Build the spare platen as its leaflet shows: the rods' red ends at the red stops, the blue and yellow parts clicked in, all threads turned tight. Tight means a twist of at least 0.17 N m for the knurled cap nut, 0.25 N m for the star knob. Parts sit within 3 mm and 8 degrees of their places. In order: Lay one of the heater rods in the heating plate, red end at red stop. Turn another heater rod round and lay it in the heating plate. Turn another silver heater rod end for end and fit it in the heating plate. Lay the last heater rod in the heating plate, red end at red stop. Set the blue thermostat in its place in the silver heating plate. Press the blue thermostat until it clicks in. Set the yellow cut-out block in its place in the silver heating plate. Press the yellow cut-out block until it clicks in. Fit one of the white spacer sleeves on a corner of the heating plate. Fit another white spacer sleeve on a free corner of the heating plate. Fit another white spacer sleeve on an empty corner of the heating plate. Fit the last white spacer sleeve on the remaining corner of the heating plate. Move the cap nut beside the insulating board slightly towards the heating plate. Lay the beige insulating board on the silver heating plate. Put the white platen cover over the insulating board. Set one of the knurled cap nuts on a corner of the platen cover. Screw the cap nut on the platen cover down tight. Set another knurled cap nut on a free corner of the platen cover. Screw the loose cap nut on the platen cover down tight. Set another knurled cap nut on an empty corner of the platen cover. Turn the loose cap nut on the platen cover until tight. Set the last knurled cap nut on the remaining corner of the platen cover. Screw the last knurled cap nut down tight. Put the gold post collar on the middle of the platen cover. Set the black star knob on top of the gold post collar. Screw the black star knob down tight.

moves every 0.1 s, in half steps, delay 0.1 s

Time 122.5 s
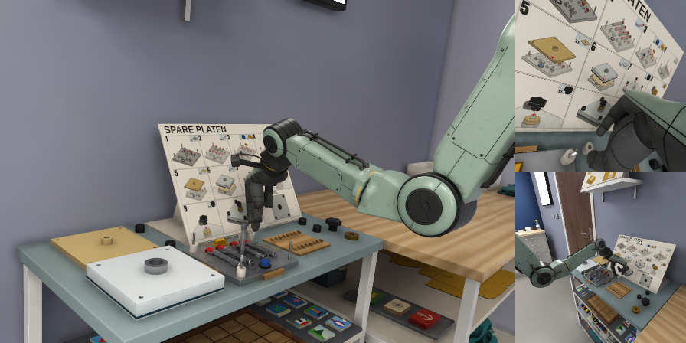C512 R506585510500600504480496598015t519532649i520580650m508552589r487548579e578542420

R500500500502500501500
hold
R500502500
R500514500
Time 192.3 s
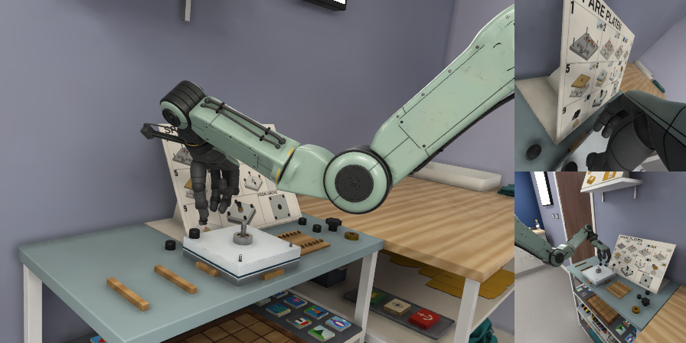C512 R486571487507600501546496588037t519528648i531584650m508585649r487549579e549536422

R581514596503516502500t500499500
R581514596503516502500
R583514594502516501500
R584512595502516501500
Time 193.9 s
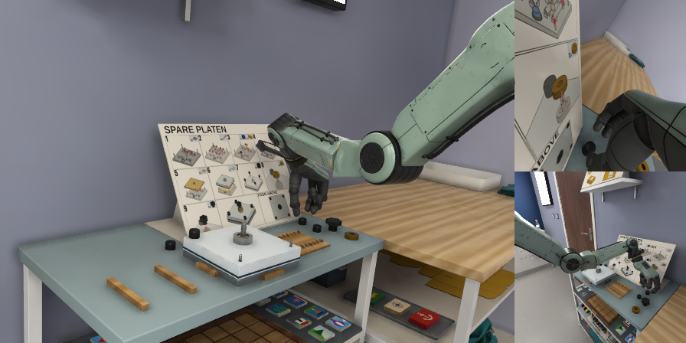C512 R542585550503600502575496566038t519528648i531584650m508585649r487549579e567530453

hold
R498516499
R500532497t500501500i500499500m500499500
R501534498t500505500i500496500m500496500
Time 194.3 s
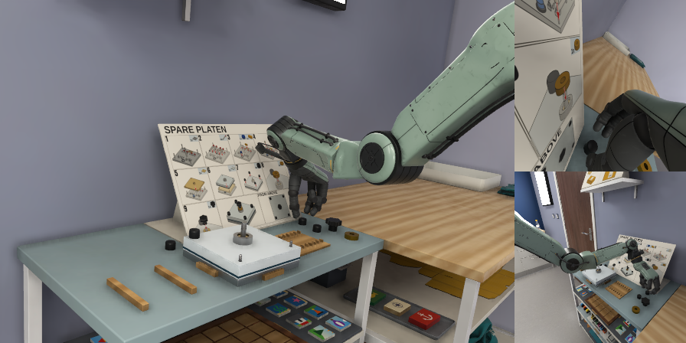C512 R542588550503600502575496566038t519528648i531584650m508585649r487549579e566530453

R500528500
R500514500i500496500m500496500
R500504500t500504500i500496500m500496500
Ri500496500m500496500
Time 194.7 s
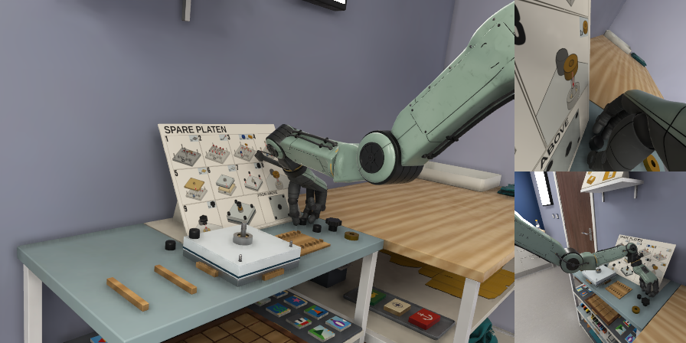C512 R541592550502600503575496566028t519532648i531579650m508580649r487549579e566529453

Rt501504500i500496500m500496500
Rt501505500i500496500m500496500
Rt501505500i500496500m500496500
Rt501505500i500496500m500496500
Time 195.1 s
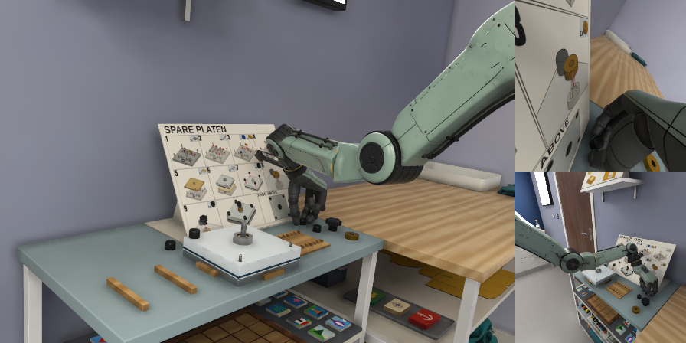C512 R541591550502600503575497566020t519535649i531574650m508575649r487549579e566529453

Rt501506500i500496500m500496500
Rt501501499i500495500m500496500
Rt501505499i499499500m500499500
Rt501513496i499497498m500497498r500500498
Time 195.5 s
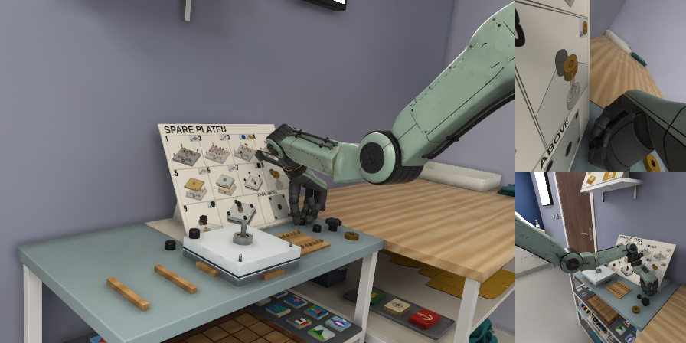C512 R541591550502600503575497566017t519535649i531571650m508572650r487549579e566529453

Rt502521494i498494497m500494496r500500496
Rt502521494i498492497m499493496
Ri498491497r500500496
Rt502518495r500500497
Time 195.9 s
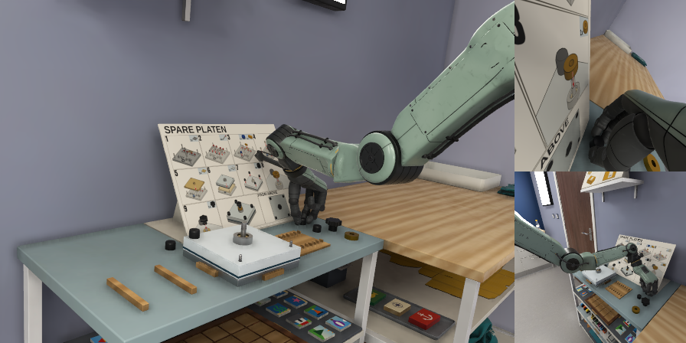C512 R541592550502600503575497566014t519539648i530572650m507572649r487549575e566530453

Rm500493497r500500497
R503500500t501517495r500501497
R501484498
R500466497500496500500i499490497r500501497
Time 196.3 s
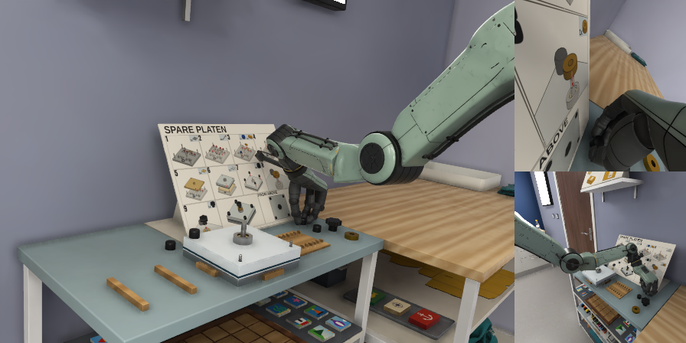C512 R542590550503600503575496566014t520539648i530572650m508571649r487550571e567530453

R496458482500484500500
R495460466498470499500r500501497
R492470453497458500500
R491484447497452500500
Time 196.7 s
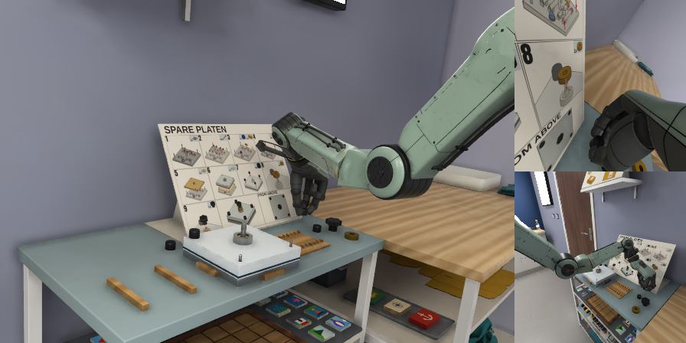C512 R540582542502600502556497583013t520539648i531571650m508571649r487551568e571538444

R490492441499448502500
R488490435499440502500i498491497r499501499
R487488426497432500500
R486488421497428500500
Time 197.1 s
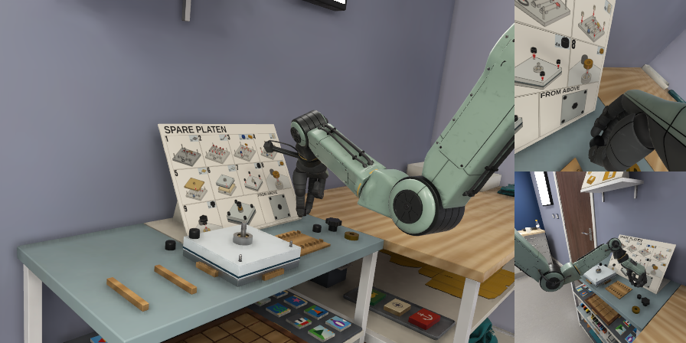C512 R538579529501600502518498598013t520539648i531571650m508571649r486551567e581548429

R486486416499424502500
R486486416499422502500
R485486415496422502500
R485488415496422502500
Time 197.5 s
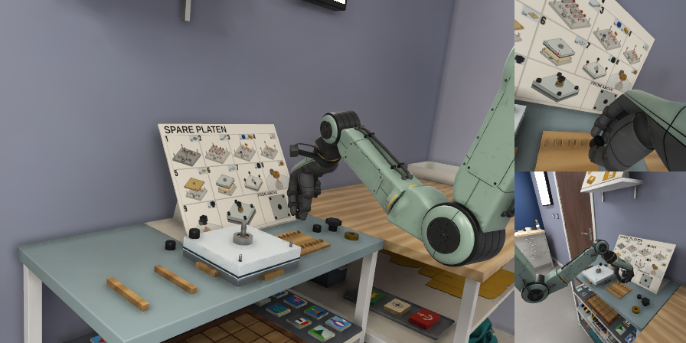C512 R534576510500600501460499592013t520539648i531572650m508571649r486552567e591553416

R485488415498422503500
R485486415498422503500
R485486415499422502500t500517495m500493498
R484488417499422502500
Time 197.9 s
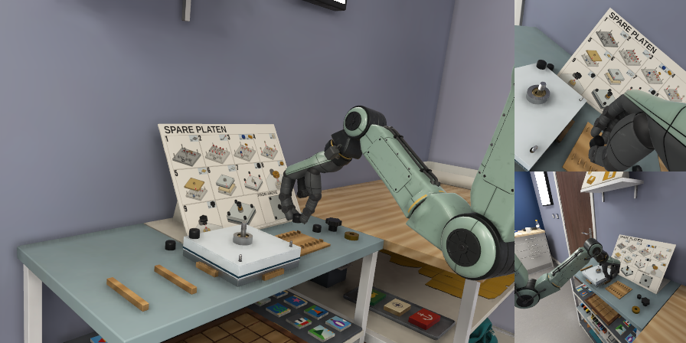C512 R531573492498600502416498554013t519539648i531572650m508572649r486552567e596555410

R484488417496422502500
R487492426496432502500
R488500442497444500500
R492514463497464500500
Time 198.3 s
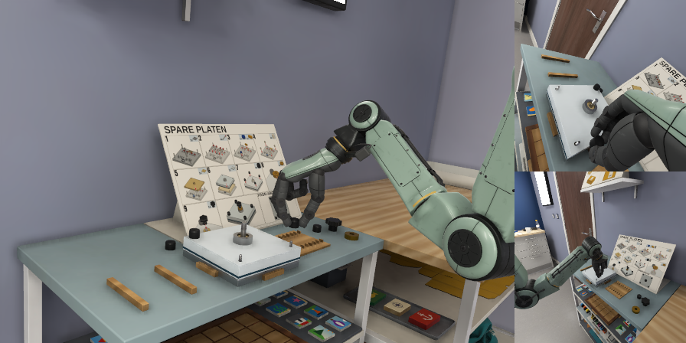C512 R528571476497600501400497505014t519539648i531572650m508572649r486552567e595555411

R496524482497484500500
R499520494497494500500
R500508500497498500500
hold
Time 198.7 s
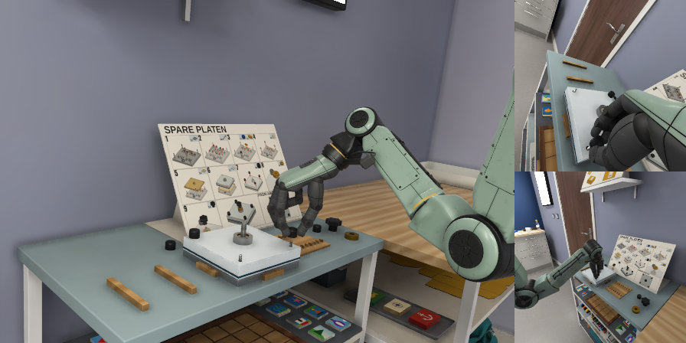C512 R527575473497600499400497497014t519539648i531572650m508572650r486552567e596555410

R500500500
hold
R501506498
R501514498
R501518498
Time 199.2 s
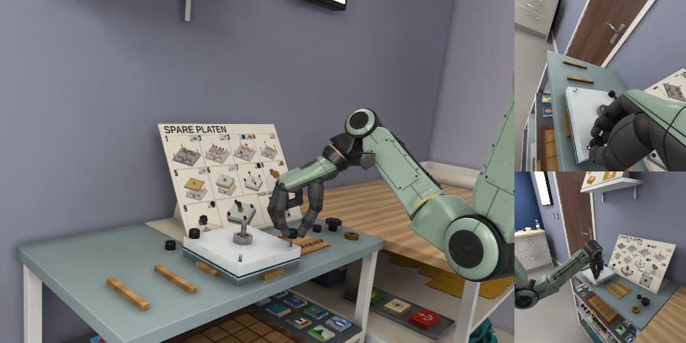C512 R527576473497600499400497498014t519539648i531572650m508572650r486552567e596555410

R500518500
R500512500
hold
hold
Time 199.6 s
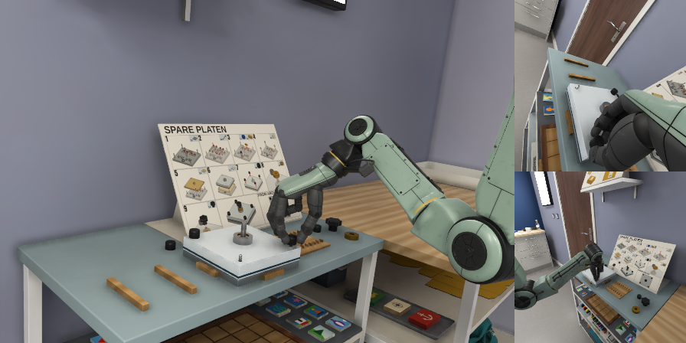C512 R527579473497600499400497498014t519539648i531572650m508572650r486552567e596555409

R500504500
R500506500
R500504500
R500502500500504500500
R500502500500524500500
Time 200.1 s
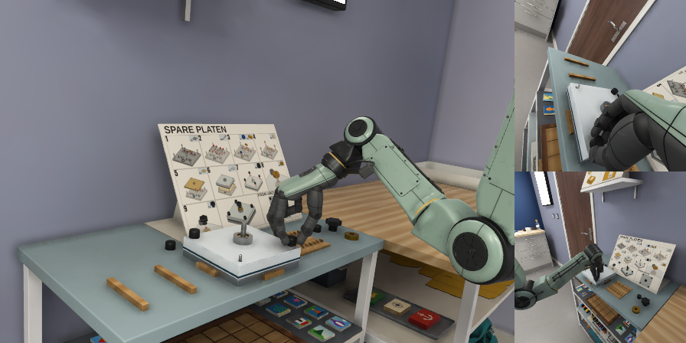C512 R527580473497600499400497498013t519539648i531571650m508572649r486552567e597555408

R500502500500546500500
R498502499500562500500
R498502499502564501500t500512496i498493497m500494497
R500502500502546501500t500504499i499498499m500498499
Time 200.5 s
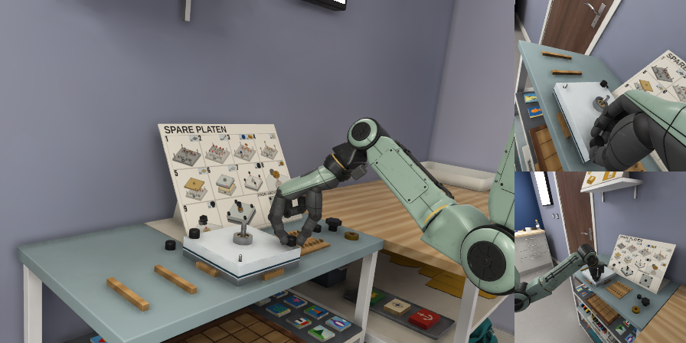C512 R527580473496600500406497534013t518539648i531571649m508572649r486552567e601556398

R500502500500522500500t501500500i500501500m500501500
Rt501500500
R500502500500502500500t501499500i500501500m500501500
Ri500501500m500501500
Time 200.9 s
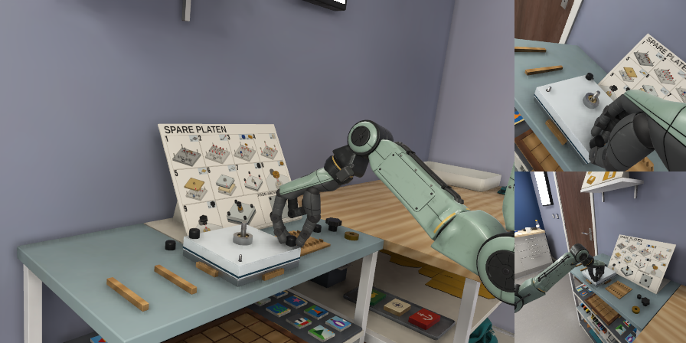C512 R527580473496600501412496548017t518537649i531573650m508573650r486552567e603556396

Rt500497500i500503500m500503500
Rt501493500i500508500m500508500r500499504
Rt501490500i500512500m500510500r501497507
Rm500509500r501497509
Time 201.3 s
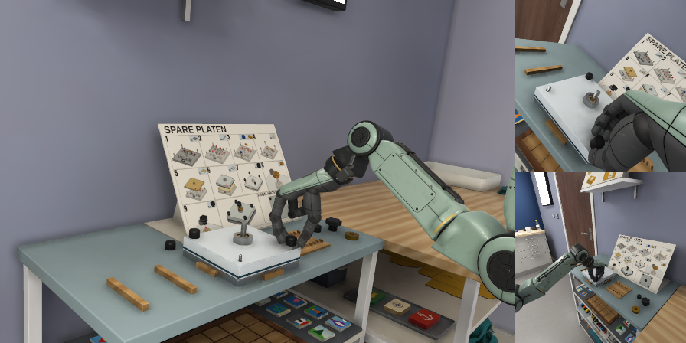C512 R527580473496600501412496548027t519533649i531578650m508579650r486551569e603556396

Rr501498508
Ri499501500
R496500499r500500503
R477498501501500498500
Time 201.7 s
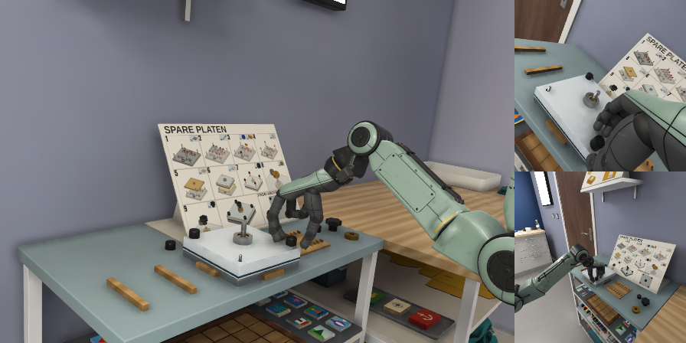C512 R527580473496600501412496548040t519527648i531586650m508586650r487548578e603556396

R459496502r500500501
R459496505
R468498507
R475500514t500508499
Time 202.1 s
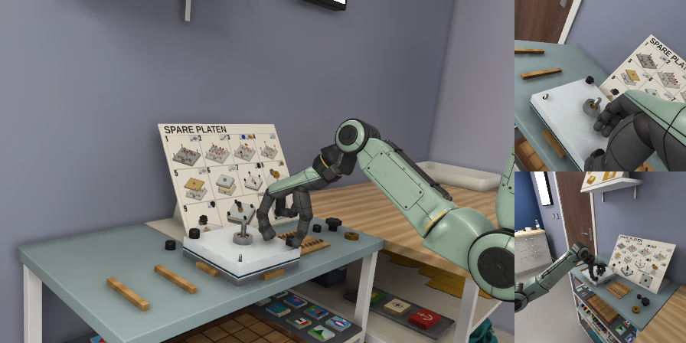C512 R520580473497600501412497548048t520519649i530586650m508586650r487548579e599556401

R481500523t498511499
R492500531t496512499
R505502534t492511499
R519502528t490505499
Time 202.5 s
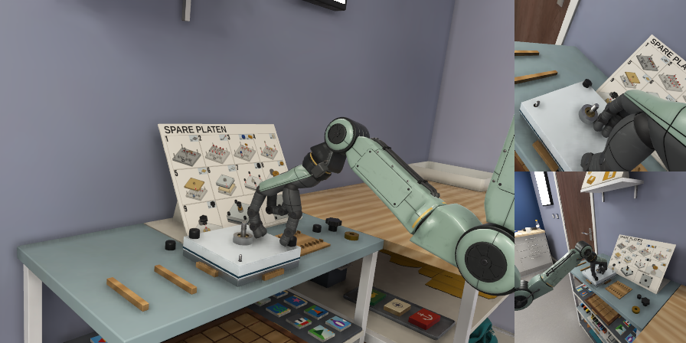C512 R516579477497600501413497549036t527531648i530586650m508586650r487548579e596555404

R530500517t490498500
R532500503t493494500
R527500490t497493501
R518500481t500492501
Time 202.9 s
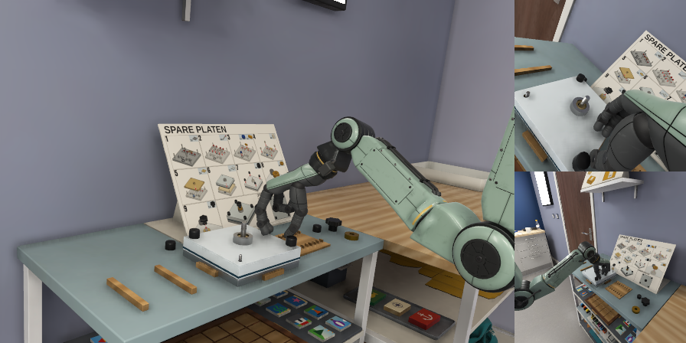C512 R522579480497600501412497548033t515533647i530586650m508586650r487548579e598556403

R510502475t502492501
R500502473t505492501
R490500473500500500500t507494501
R480500480t509498501
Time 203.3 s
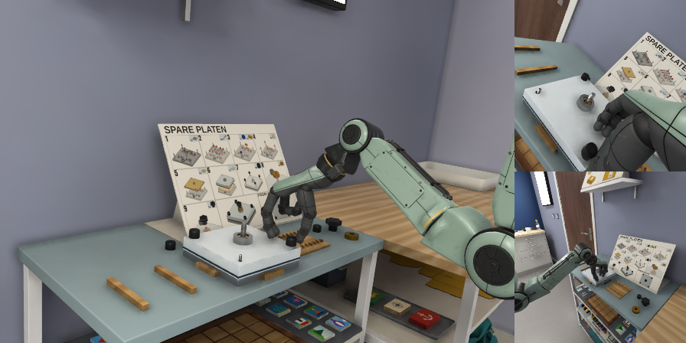C512 R524579475497600501412497548043t512523648i530586650m508586650r487548579e600556399

R473500490t509502501
R472500502t508506500
R473500513t505509500
R481500523t502511499
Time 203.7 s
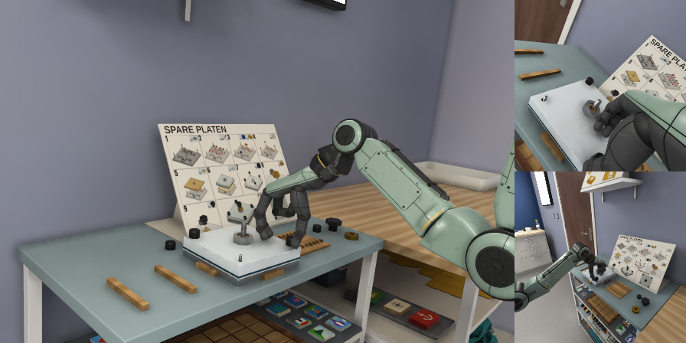C512 R519580474497600501412497548049t523518649i530586650m508586650r487548579e599556401

R491500530t498512499
R505500531t494511499
R517502527t491505500
R526500519t489499500
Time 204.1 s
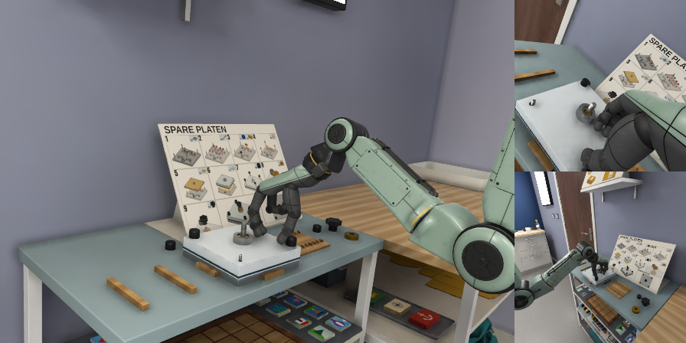C512 R517580479497600501413497548032t529535648i530586650m508586650r487548579e596555405

R531500505t488493501
R529502491t490489501
R521502481t494487502
R511502474t499487502
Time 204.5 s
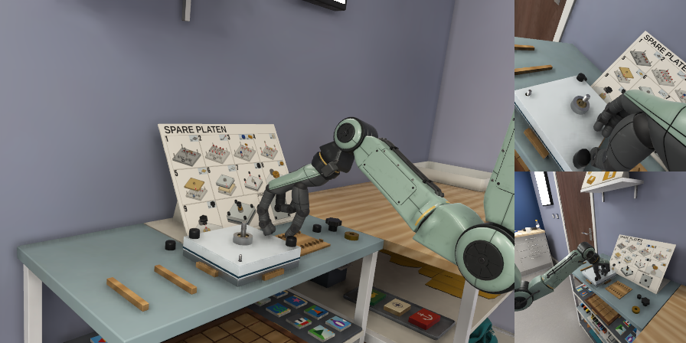C512 R523579479497600501412496548032t514534647i530586650m508586650r487548579e599556402

R503502472t503489501
R490500476t506492501
R480500480t508496501
R474500491t507501500
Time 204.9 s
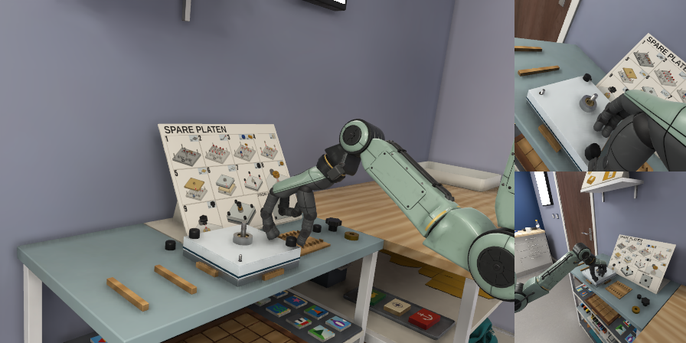C512 R522580474497600501412497548048t515518649i530586650m508586650r487548579e600556399

R473500503t507505500
R475500514t504507499
R481502523t501511499
R492500529t498513499
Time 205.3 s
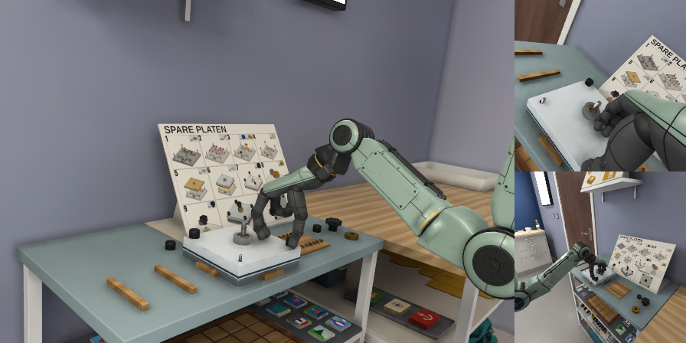C512 R517580475497600501412497548049t527517649i530586650m508586650r487548579e598556402

R504500532t493514499
R518500530t490509499
R528500520t488502500
R532502503t489496500
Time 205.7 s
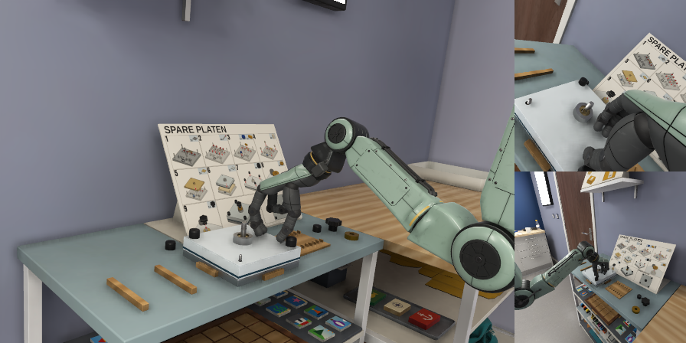C512 R518579480497600501413497548030t524536647i530586650m508586650r487548579e597555405

R530502489t493493501
R521500481t497491501
R512502477t501490502
R502502474t504490502
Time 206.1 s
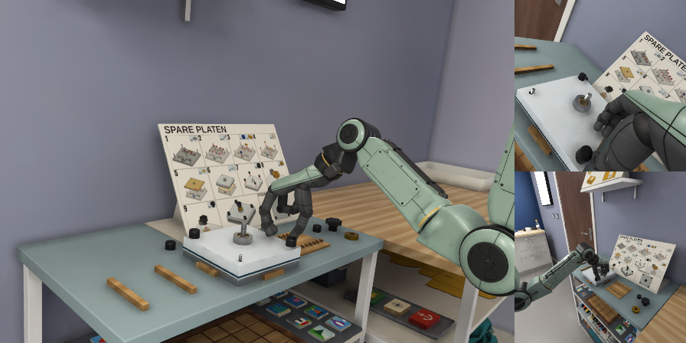C512 R524579478497600502412496548034t511533647i530586650m508586650r487548579e600556401

R492502474t508491502
R481502479t510496501
R472502487t511500501
R472500502t509505500
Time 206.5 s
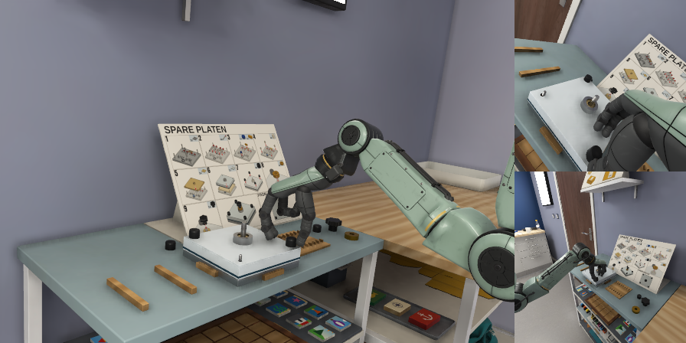C512 R522580473497600501412497548049t516518649i530586650m508586650r487548579e600556400

R473500513t506508499
R484500523t502511499
R492500529t498512499
R505500531t494511499
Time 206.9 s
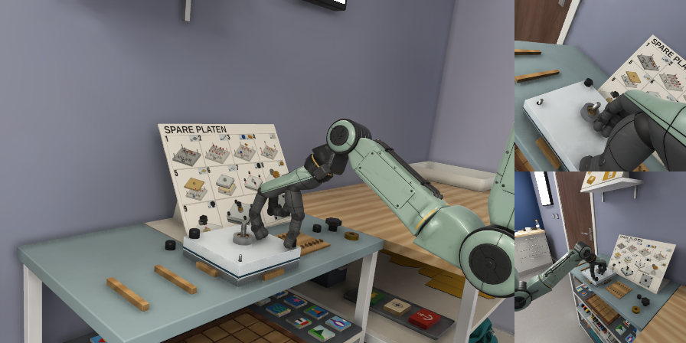C512 R517580476497600501412497548045t529522649i530586650m508586650r487548579e597556403

R516500529t491507499
R526500519t489501500
R533502506t488495501
R530502492t491491501
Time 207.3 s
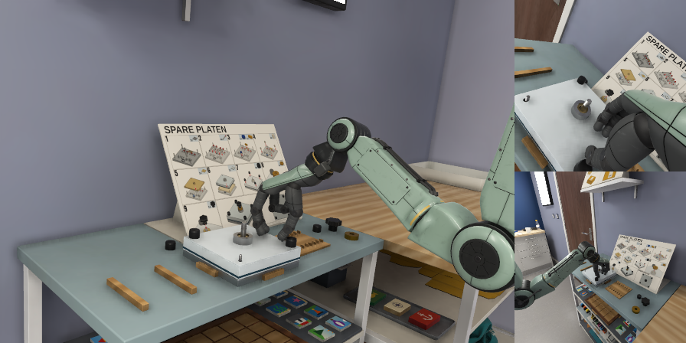C512 R520580480497600501413496548029t522538647i530586650m508586650r487548579e597556404

R524502480t494488502
R514502473t499488501
R505502472t503489502
R500502480t506492501
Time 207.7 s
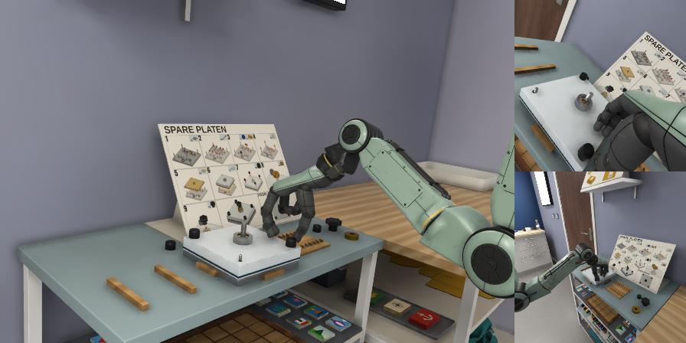C512 R524580477497600502412496548040t511527648i530586650m508586650r487548579e600556400

Rt507497501
Rt505499500
Rt503503500
Rt502505500
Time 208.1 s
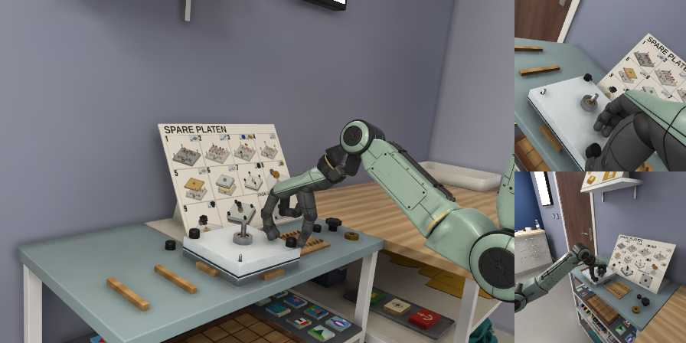C512 R524580475497600501412497548045t519521649i530586650m508586650r487548579e601556399

R489500495t501506500
R478500489
R472500495t502507499
R470498503t502509499
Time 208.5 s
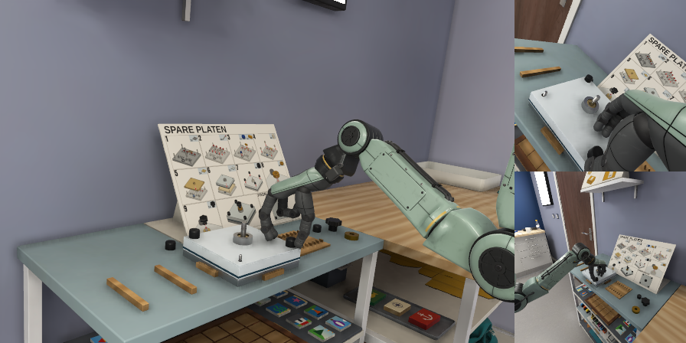C512 R521580473497600501412497548047t520519650i530586650m508586650r487548579e600556400

R472500515t501512498
R481502526t498514498
R494500533t495512498
R507500532t492506499
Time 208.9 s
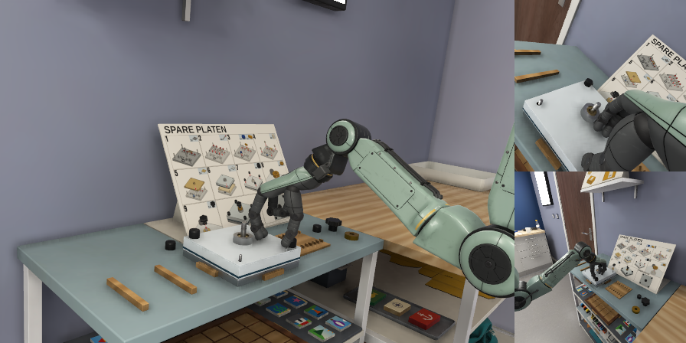C512 R517580476497600501412497548036t526530648i530586650m508586650r487548579e597556404

R521500525t492501500
R528500513t495497500
R528500498t497495501
R525498489t499494501
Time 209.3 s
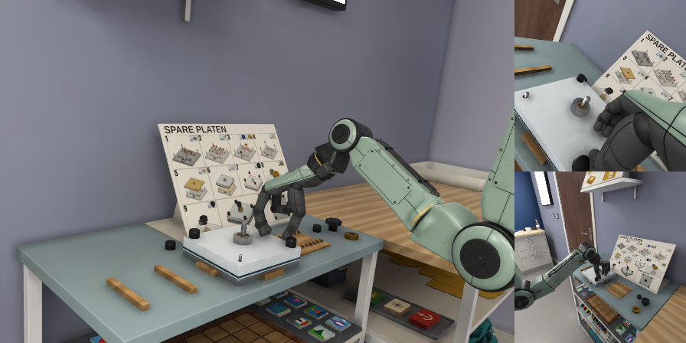C512 R521580481497600501412496548032t517535647i530586650m508586650r487548579e598556404

R520500480t501493501
R508502471t503492501
R495500469t505492501
R484500471t508495502
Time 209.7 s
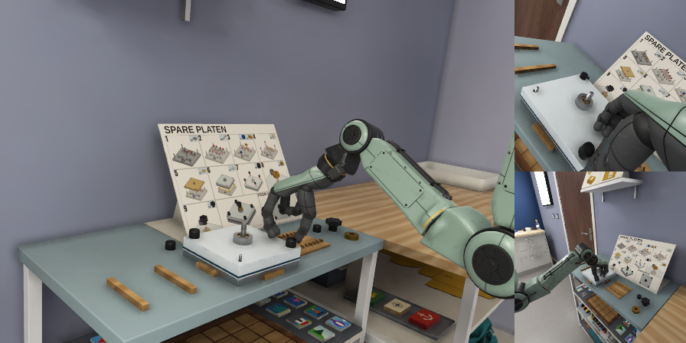C512 R524580476497600502412496548040t512527648i530586650m508586650r487548579e601556399

R474500481t509499501
R467500494t507503501
R470500508t504505500
R476502520t501507499
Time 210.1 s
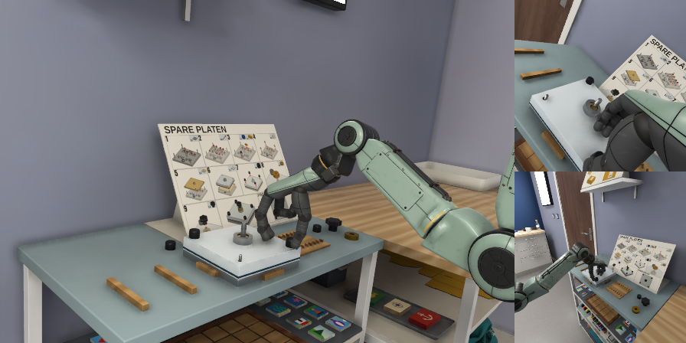C512 R519580473497600501412497548047t523520650i530586650m508586650r487548579e599556401

R487502528t499508499
R497500532t495510499
R512502531t492507499
R526502526t489503499
